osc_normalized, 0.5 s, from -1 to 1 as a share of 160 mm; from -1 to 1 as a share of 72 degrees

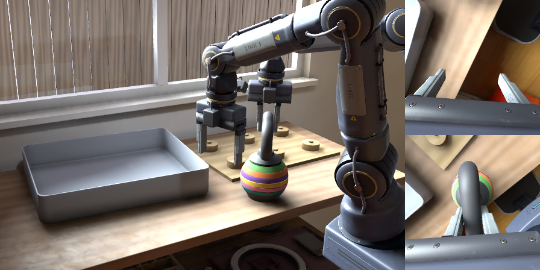R 404 206 203, 0 0 -100, -60 -80 0, 30. L 318 405 194, 0 0 -100, -94 -35 0, 96. Base. Camera -602 972 629, 82 -46 -34, -49 -87 2

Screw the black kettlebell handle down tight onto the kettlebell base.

[0.323, 0.044, 0.196, 0.073, -0.063, 0.003, 1.00, -0.003, -0.002, 0.002, 0.000, 0.000, 0.000, -0.74, 0.000, 0.000, 0.000]
